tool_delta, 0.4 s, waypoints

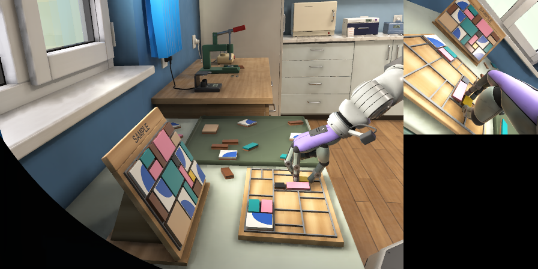R 226 392 777, -9 99 9, -98 -10 16, 19, tips 14 31 122, 23 64 123, 7 64 123, -8 29 65, -17 31 57. Base. Camera 1205, -1 33 94, 100 4 0

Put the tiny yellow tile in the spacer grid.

R499501502510512500485t501509497i500495499m499495498r500500499l500500501 B500500500
